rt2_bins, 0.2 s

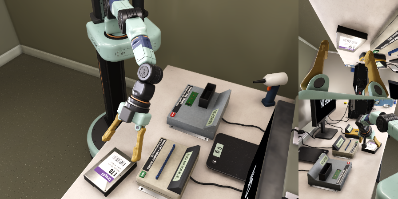R 524 -179 65, 26 -54 -80, 90 43 0, 100. Camera 990 -313 669, -67 32 -66, 44 90 0

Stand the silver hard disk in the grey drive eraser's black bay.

0 129 129 123 127 128 128 0
